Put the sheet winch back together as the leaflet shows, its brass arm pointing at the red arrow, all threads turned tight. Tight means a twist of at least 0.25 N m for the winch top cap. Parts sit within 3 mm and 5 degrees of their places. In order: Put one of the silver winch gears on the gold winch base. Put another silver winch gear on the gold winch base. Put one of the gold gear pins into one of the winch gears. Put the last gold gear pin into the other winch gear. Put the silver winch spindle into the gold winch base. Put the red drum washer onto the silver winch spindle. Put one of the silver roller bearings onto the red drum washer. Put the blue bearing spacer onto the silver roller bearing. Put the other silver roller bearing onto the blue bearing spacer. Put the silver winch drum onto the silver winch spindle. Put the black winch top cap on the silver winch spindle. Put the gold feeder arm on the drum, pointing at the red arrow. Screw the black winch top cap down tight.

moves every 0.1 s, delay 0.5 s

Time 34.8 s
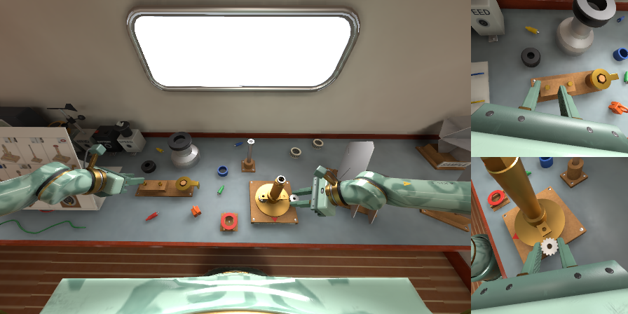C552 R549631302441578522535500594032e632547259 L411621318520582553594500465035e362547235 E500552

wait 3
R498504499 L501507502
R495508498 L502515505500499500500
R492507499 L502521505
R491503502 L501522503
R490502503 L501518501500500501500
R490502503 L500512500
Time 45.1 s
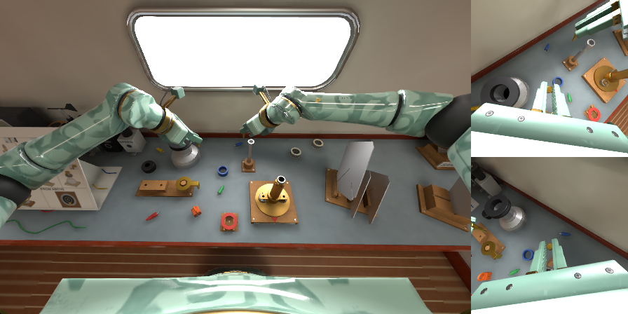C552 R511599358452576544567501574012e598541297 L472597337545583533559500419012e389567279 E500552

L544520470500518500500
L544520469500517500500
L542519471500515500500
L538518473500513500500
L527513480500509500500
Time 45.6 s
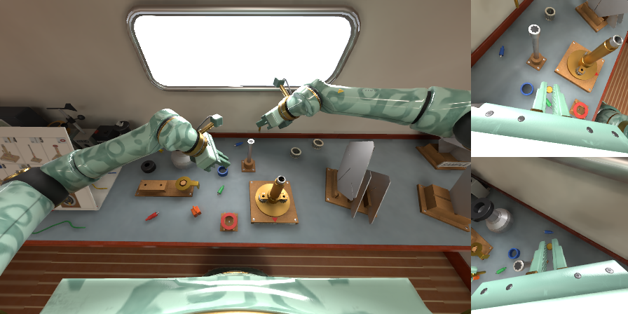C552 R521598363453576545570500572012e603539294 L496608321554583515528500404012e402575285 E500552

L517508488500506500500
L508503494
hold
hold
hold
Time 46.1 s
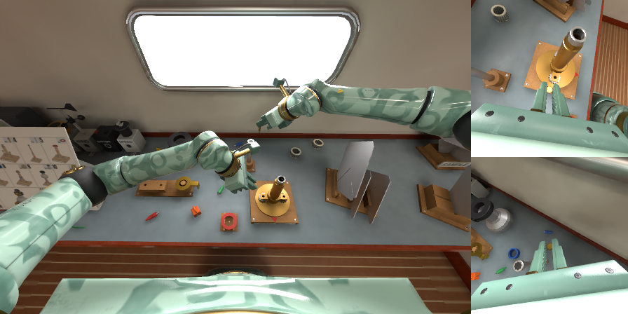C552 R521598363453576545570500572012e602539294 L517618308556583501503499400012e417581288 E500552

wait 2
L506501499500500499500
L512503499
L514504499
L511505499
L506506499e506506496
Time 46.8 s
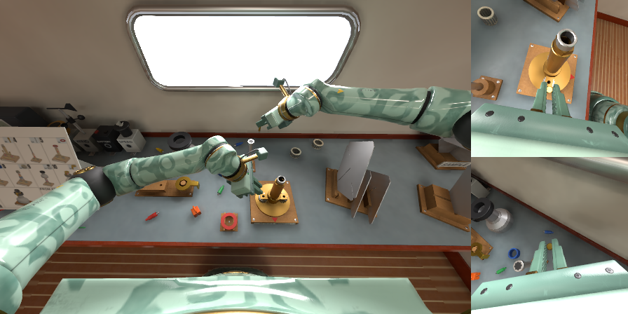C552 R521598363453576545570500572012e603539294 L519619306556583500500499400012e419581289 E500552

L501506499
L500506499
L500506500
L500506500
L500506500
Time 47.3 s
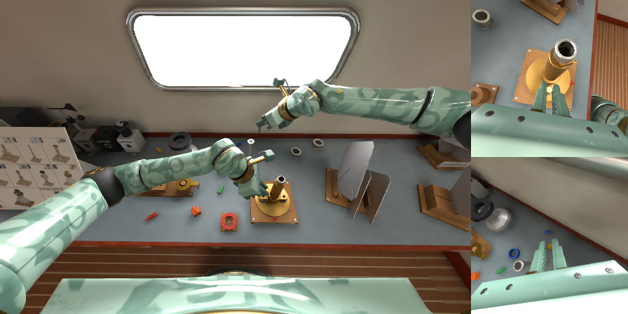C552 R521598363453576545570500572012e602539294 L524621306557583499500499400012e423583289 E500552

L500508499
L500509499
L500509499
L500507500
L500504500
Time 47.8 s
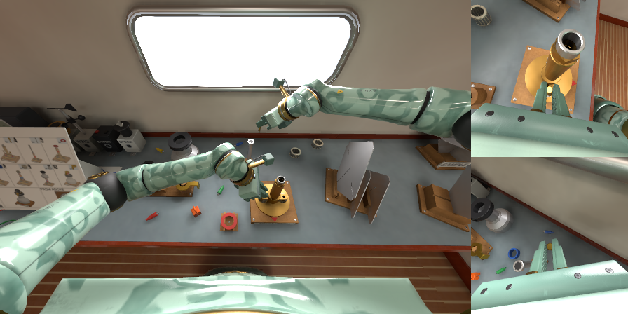C552 R521598363453576545570500572012e602539294 L524625306557582499500499400012e424585287 E500552

hold
hold
R500500500 L499501499500500500515
hold
hold
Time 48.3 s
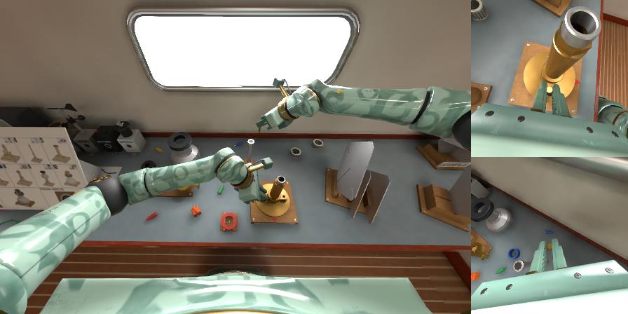C552 R521598363453576545570500572012e602539294 L524629306557582499500499400012e424587286 E500552

hold
R502499494500499500500 L501499500500500500473
R505498485500496500500
R511501473500491500500
R516508461500486500500
R519514453500483500500
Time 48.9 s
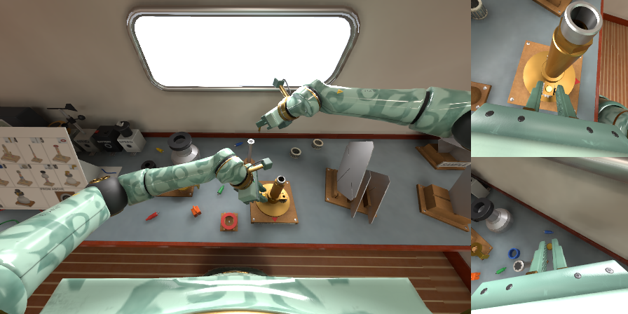C552 R521598363453576545570500572012e602540294 L524630306557582499500499400027e424587286 E500552

R520517449500481500500
R519518449500479500500
R519518450499479500500e523504473
R519519451499479500500e520504474
R520519450500479500500e518505473
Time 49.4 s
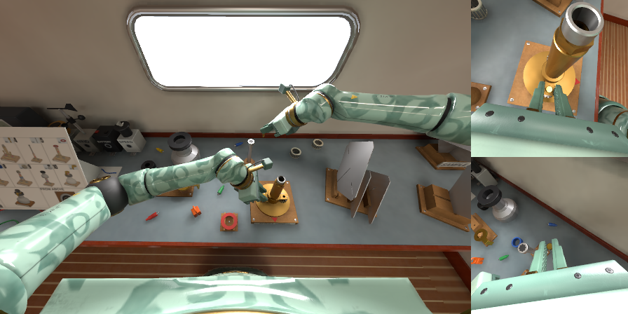C552 R526600350447576538558500581012e614541286 L524630306557582499500499400020e424587286 E500552

R520520450500480500500
R520520450499482500500
R517517458499485500500
R512512471500490500500
R506507483500494499500 L497495500501500500510
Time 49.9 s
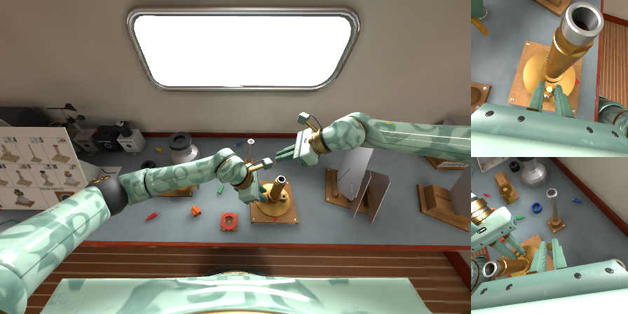C552 R536608327438576520530500596012e624543274 L524629306557582499500499400020e424587286 E500552

L492488500501500500507
L486477501500498501500
L484471503500496502500
L487466511500493504500
L488462523499489507500
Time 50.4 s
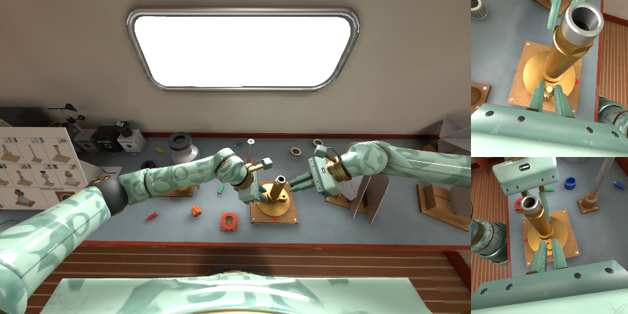C552 R545617305435576502502499600012e631546261 L524630306557582499500499400020e424587286 E500552

L490463533498485509519
L491467540498484509500
L492471544498484509500
L493474546498484509500
L494477546498484509500
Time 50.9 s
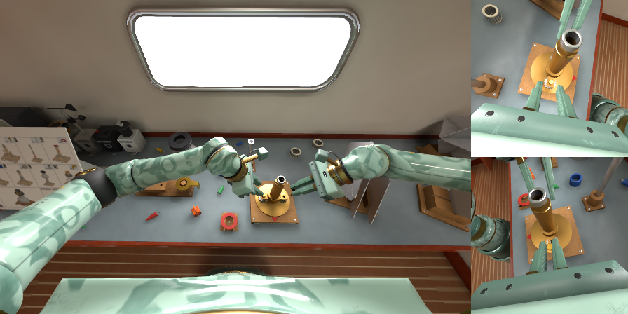C552 R545618304435576500500499600012e631546261 L518618308554584503506500400027e420581289 E500552

L495480545498486508500e524474512
L497484538498489506500
L498489526499493504500
L498494514500496502500
L499497505
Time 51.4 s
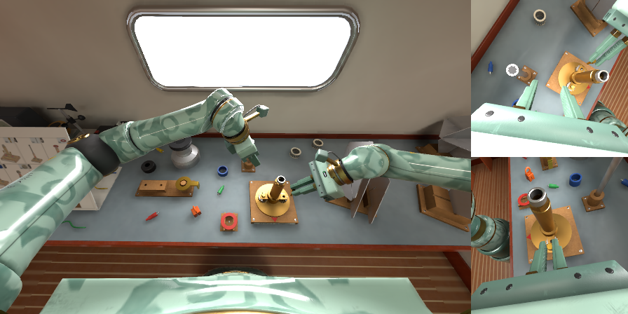C552 R545618304435576500500499600012e631546261 L514601329538592512534499406046e426564300 E500552

hold
hold
hold
R494502500499500501500 L502508500
R488504500 L504516501
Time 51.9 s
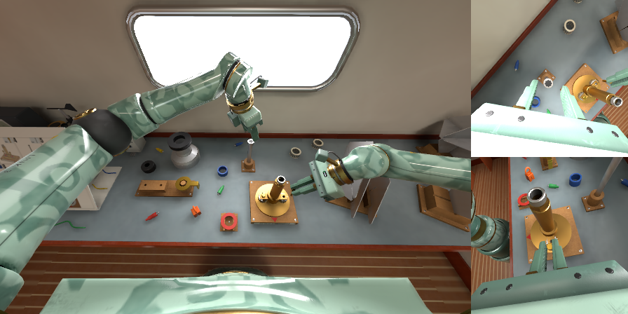C552 R545618304435576500500499600012e631546260 L512593346527595514550499413046e435553304 E500552

R487506501 L505522501
R490506501 L504522501
R494506500 L502519499
R498506499 L500512500
R500506499 L500506500
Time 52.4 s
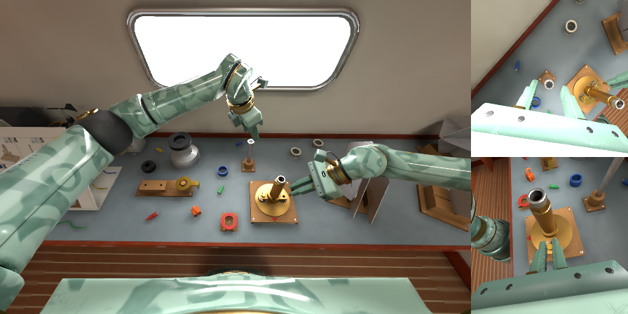C552 R544619304435576499500500600012e631546261 L512595346527595515550499413046e435554304 E500552

R500506500 L500501500500501500460
R500507499 L500500499500501500460
R500507499 L499499500500500500462
R500508499
R500508500
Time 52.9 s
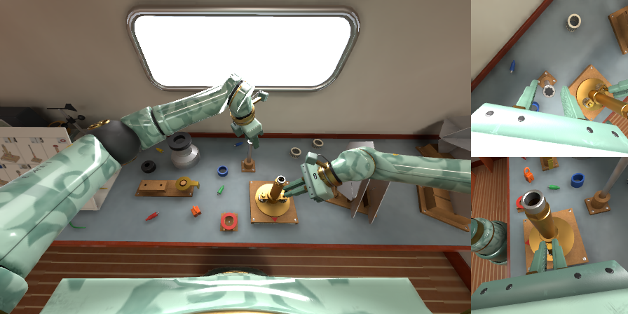C552 R540622304434576500500500600012e629548265 L514605347527595515550499413046e437560302 E500552

R500509500
R500508500
hold
R500502499
hold
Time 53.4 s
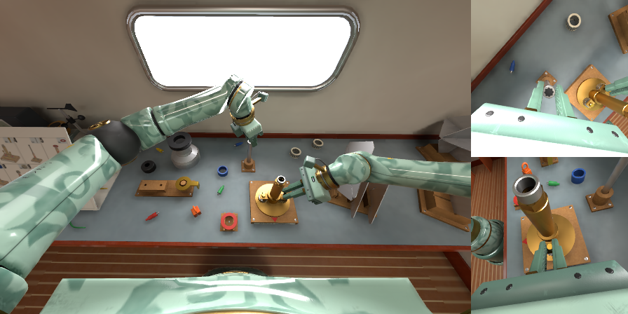C552 R540627304434576500500500600012e628550266 L514605347527595514549499413023e437559302 E500552

hold
R500502499499500500515
hold
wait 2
R503495500 L500496499
R509488499 L500488499501500500500
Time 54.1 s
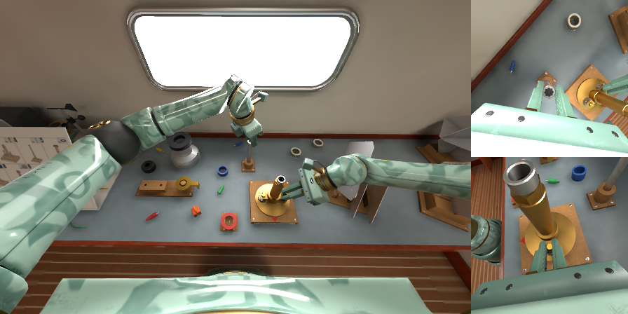C552 R540628304434575500500500600012e627551266 L514605347527595514549499413023e437560302 E500552

R515478501501502500500 L500481499
R517469504501505499500 L500478499
R515465515500510499500 L500476499
R512467530499515498500e503484497 L500475500
R508475543499518498500e497486510 L501475496
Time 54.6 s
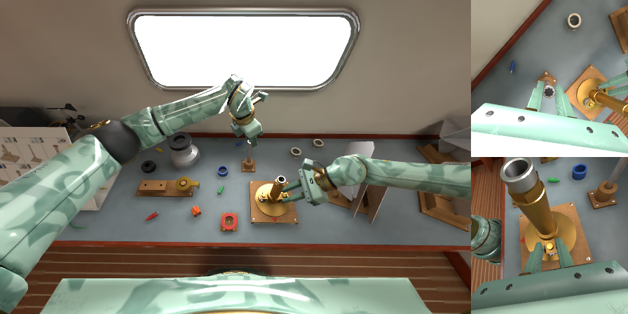C552 R541628304434575499500501600027e628550265 L514604346527595514549499413023e437558303 E500552

R505485551499519498500e491493520 L504474488500501500500
R502494554500519498500 L507472477500503500500
R501499553500519497500 L511469466500505500500
R499503553499520497500 L514469458500505500500e504488501
R498506554499520498500 L515469456500505500500
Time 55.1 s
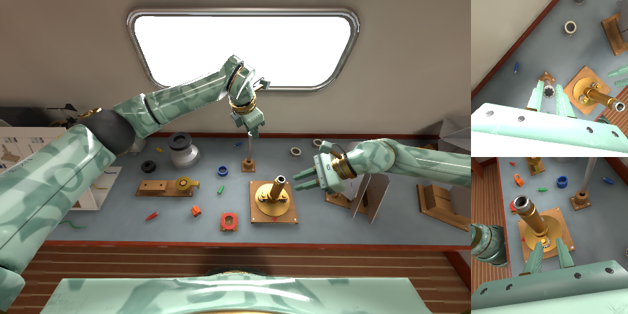C552 R548614311436577508514501599027e632544260 L514594347527595515549499413023e437553304 E500552

R497509554500519498500 L515470456499506500500
R496511551500518498500 L515471456499506500500
R495512542499514498500 L515473456500505500500
R495511527500509499500 L514474458500505499500
R496508514501505499500 L512479466500504499500
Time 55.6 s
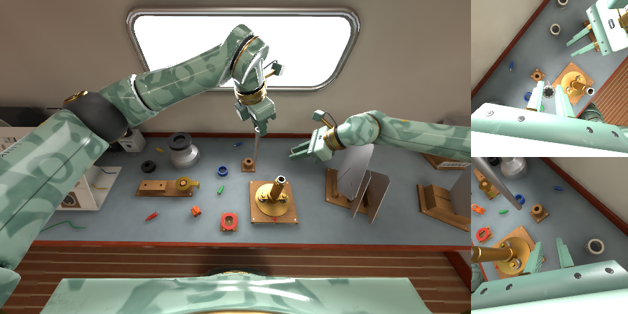C552 R549611338446580527546501589027e625542272 L518579333528595514545500410023e437546305 E500552

L508485476
R499501501500501500500 L504492487500501500500
L501496494
hold
L500499500
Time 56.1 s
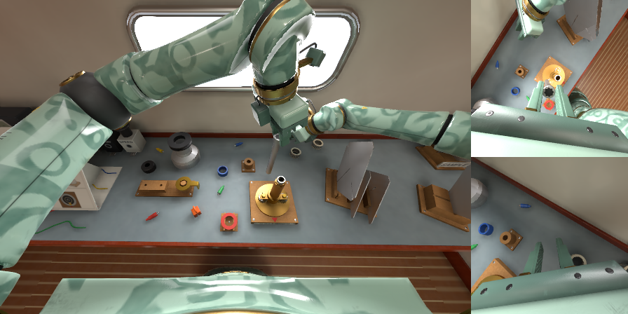C552 R547616362457582538568501573027e612545286 L526565311529595511536500407023e443537305 E500552

Le502504500
hold
L500499499
R500499499
hold
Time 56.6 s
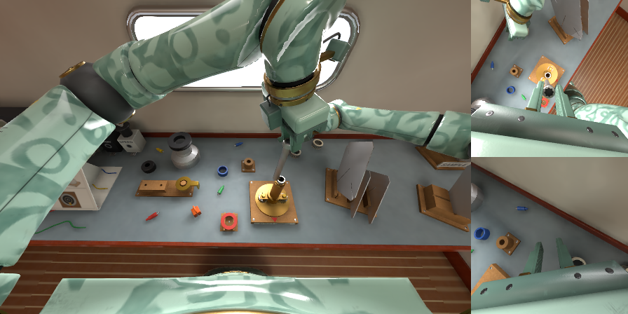C552 R546617363458582540570501572027e611546287 L529561305529595510534499406023e446534305 E500552

L503499500
L509498502
L512499503
L512502503
L508506502
L503509500
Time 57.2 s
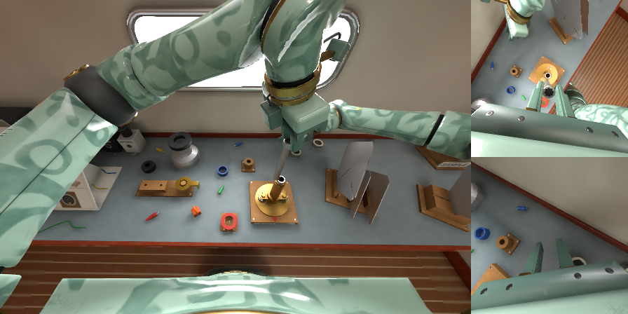C552 R546617363458582540570501572027e611546287 L529561305529595510534499406023e447535305 E500552

L500509499
L500508499
L500505499
L500502499
hold
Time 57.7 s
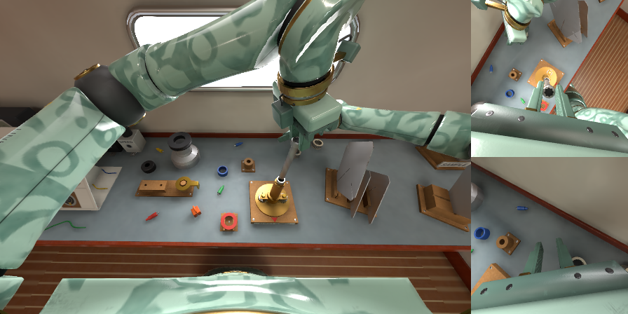C552 R546617363458582540570501572027e611546287 L534563306529595510534499406023e451536305 E500552

hold
L500506499
L500514500
L500520500499500501500
L500524500
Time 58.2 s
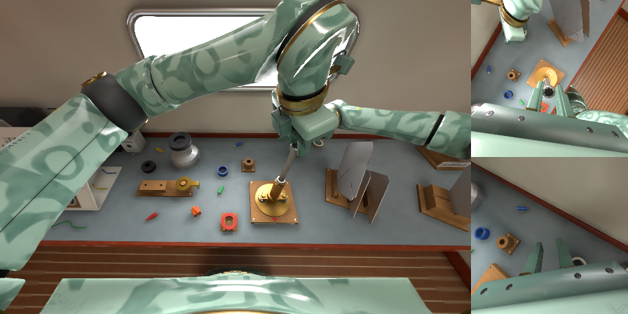C552 R546617363458582540570501572027e611546287 L534566306529595510534499406023e451538305 E500552

L501528499
L500531499
L499533499e498525497
L499533499
L500529499
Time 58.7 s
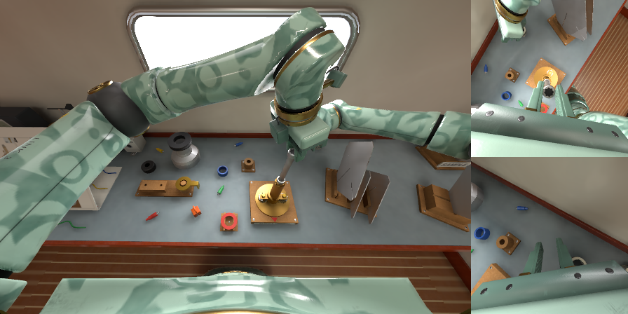C552 R546617363458582540570501572027e611546287 L534573307528595509534499406023e450541305 E500552

L500525499
L500519499e497505499
L500514499e498500500
L500509499
L500507499
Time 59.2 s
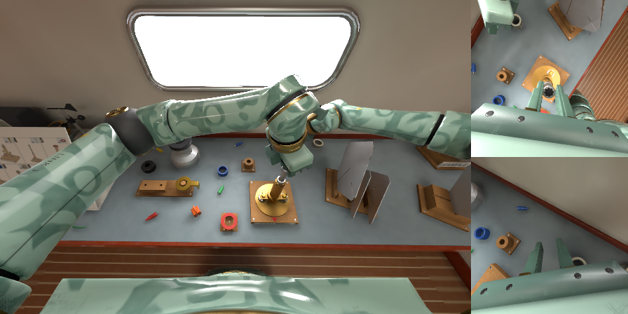C552 R546617363458582540570501572027e611546287 L534592307528596509534499406023e449555303 E500552

L500504499
hold
hold
L500502499500500500515
hold
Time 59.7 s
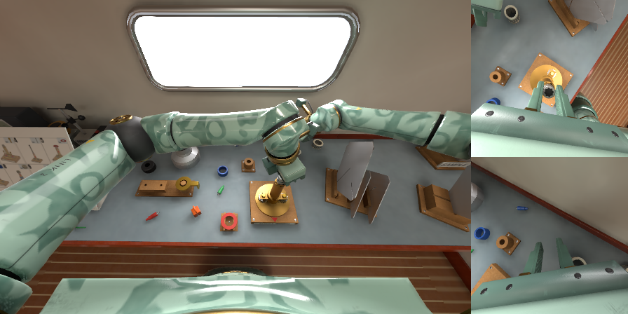C552 R546617363458582540570501572027e611546287 L534599307528596509534499406023e448557303 E500552

hold
hold
L499498499
R502497500500503500500 L497491499
R504496500500507500500 L494483498
R507498499501512500500 L491482496
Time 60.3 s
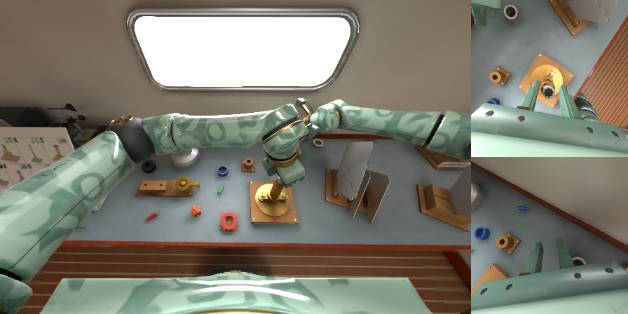C552 R546617363458582540570501572027e611546287 L534600306528595510534500406038e448557303 E500552

R511502498501515500500 L487487494500501499500
R512505498500517500500 L480500491500503497500
R511507498500518500500 L472515487501505496536
R510507498501519500500e501504499 L465526485502506494500
R511507498501519500539 L463531483502507493500
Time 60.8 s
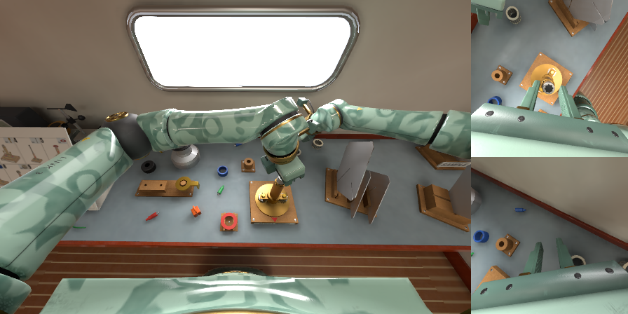C552 R548617363462581544576501565027e612545287 L532595306528595510534500406038e446554303 E500552

R511507499501519500500 L464533483501508492500
R510507499501519500500 L465534483501508492500
R510507499501519500500 L464534483501507492500
R510507498501519500500 L464534482501507492500
R510507497501518500500 L467533484501507492500
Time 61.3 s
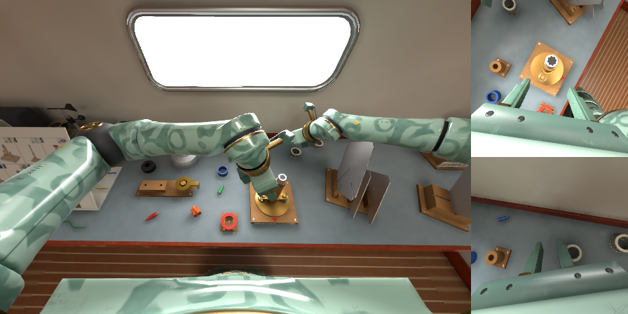C552 R554620362478581554593501537028e614547285 L517603299537592510526500403074e426564300 E500552

R510507497501518500500 L470530486500506494500
R510509497500519500500 L478522489500504496500
R510509497500519500500e490500508 L486514493500502498500
R510509497501517499500e489492511 L494507497500501499500
R510507497501515499500e488489512 L498502499
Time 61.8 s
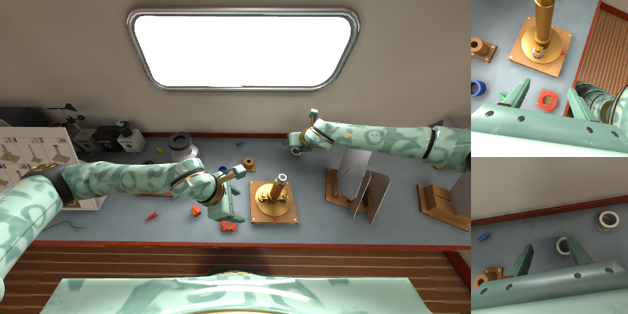C552 R559623362495580560600501507066e613550285 L500619291550586507514500401074e404575286 E500552

R508506498500512500500e491493509
R505503498500508500500e494496505
R502502498
hold
hold
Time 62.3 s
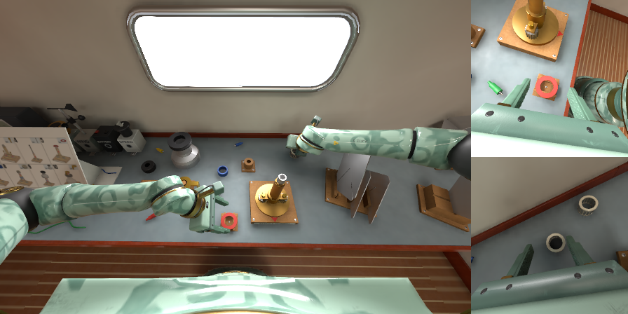C552 R565629360516579559596501473066e607551290 L492628287555583504508500400074e391578273 E500552

R500499500
hold
hold
R502507503 L503507500
R503514507 L506516501
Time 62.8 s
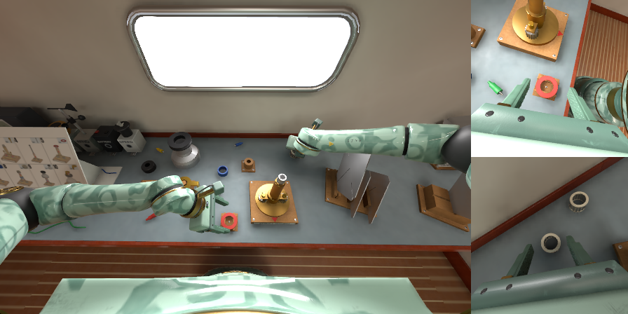C552 R566630360520579557594501466066e606550291 L492628287555583504508500400074e391577273 E500552

R503520507 L507522501
R502521505e492511503 L505523501
R501517502e492507504 L502519500
R500512500e494504503 L500513500
L500506500
hold
R500499500
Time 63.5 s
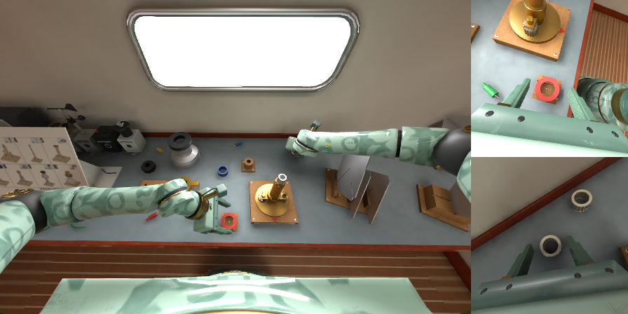C552 R567636363520579557594501466066e603554292 L494635288555583504508499400074e394582273 E500552

R500500500500500500460 L500499499500500500460
R500500500500500500460 L500500499500500500460
R500500500500500500460 L500500500500500500460
R500499500500500500490 L500500500500500500490
R500499499500500500490 L500500500500500500490
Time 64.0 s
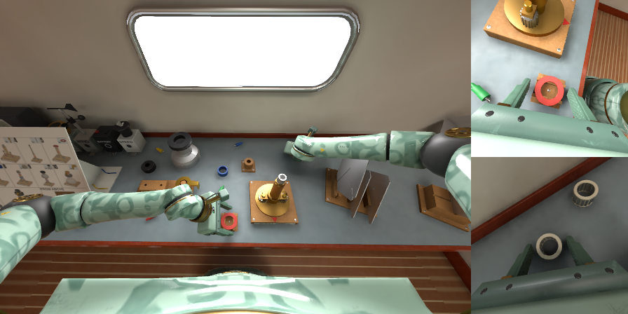C552 R567640363520579557594501466066e601555292 L494640288555583504508500400074e395583272 E500552

R500499499500500500490 L500500500500500500490
R500500500
hold
hold
hold
hold
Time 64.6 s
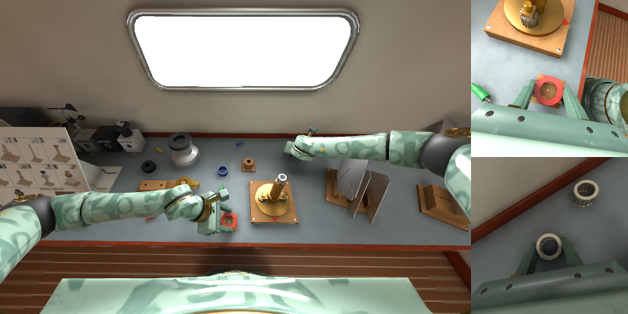C552 R567641363520579557594501466045e601555292 L495640288555583504508500400055e395583272 E500552

R500491499 L500491499
R502481500500499500500 L500480499
R507469501500497500500 L501465501500499500500
R512462502500495500500 L504454502500498500500
R516460503500494500500 L508449503500498500500
R516463503500495500500e519476488 L512448505
R512472502500496500500e513481491 L517449508500498500500
R508483501 L523453510500498500500
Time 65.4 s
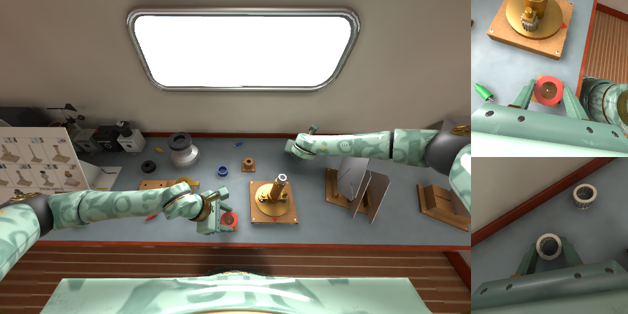C552 R568636363520579557594500467045e605551291 L495634288555583504508500400055e394580274 E500552

R504492500 L531459514500498500500
L537466517500498500500
L542475519500498500500
L545483520500498500500
L546491520
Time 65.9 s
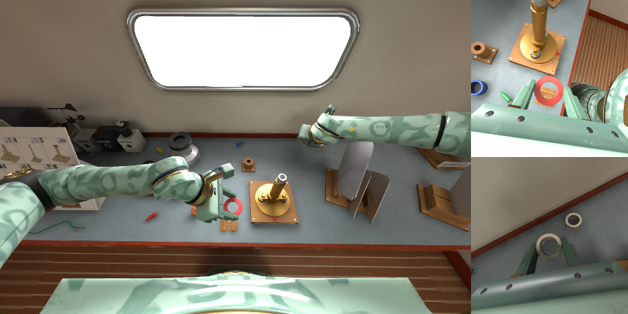C552 R575618365515579559597500475045e613541286 L501608291555583507512500401055e401571287 E500552

L542497519501498499500
L531501514
L519501509
L508501504
hold
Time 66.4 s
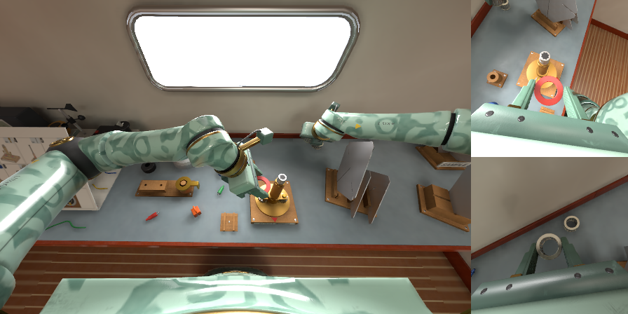C552 R575617365515579559597500475045e613541286 L522594301554584507515499401055e425564299 E500552

hold
hold
L500500500
hold
hold
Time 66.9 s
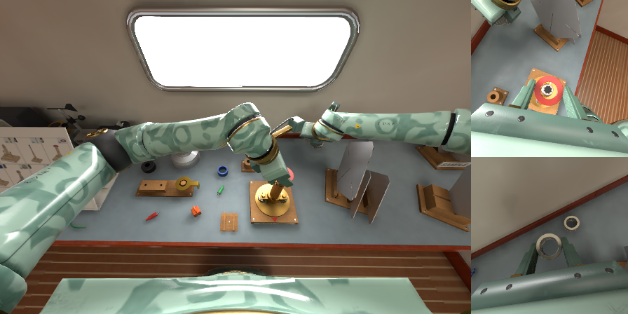C552 R575617365515579559597500475045e613541286 L534594306555583509517499401055e433564301 E500552

hold
L500505499
L501511500
L501514500
L501515500
L500516500500500501500
L499516500
L500515499
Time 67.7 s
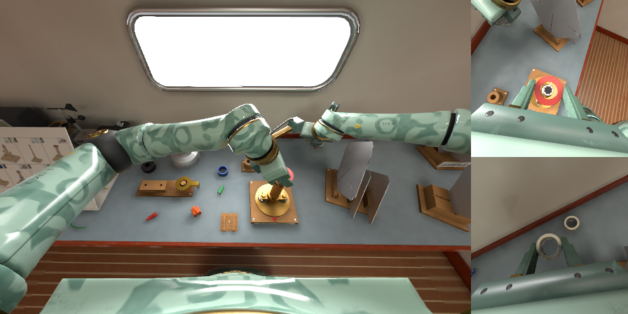C552 R575617365515579559597500475045e613541286 L534595306555583509517499401055e433565300 E500552

L500516499
L499521500
L500528500
L500539500
L500542500
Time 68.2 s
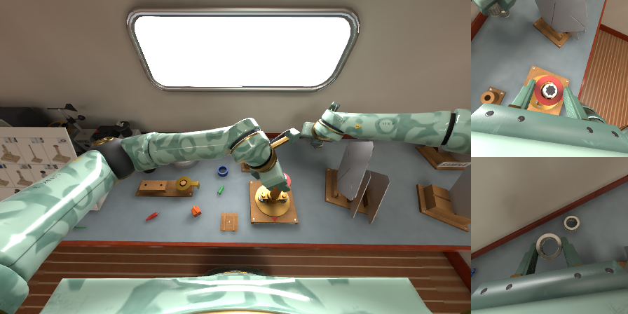C552 R575617365515579559597500475045e613541286 L534604307554584508517499401055e433570298 E500552

L499537500
L501525501500500500460
L500512499500500500460
L499504499500500500460
L499499499
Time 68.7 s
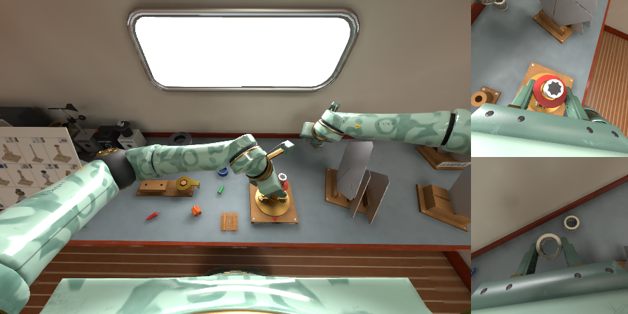C552 R575617365515579559597500475045e613541286 L534615307555583510517500401053e433577295 E500552

hold
hold
hold
hold
L499499499500500500515
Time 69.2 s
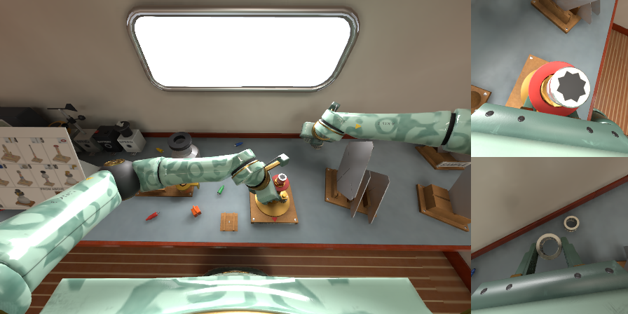C552 R575617365515579559597500475045e613541286 L534625307554584509517500401031e433580293 E500552

hold
hold
hold
hold
hold
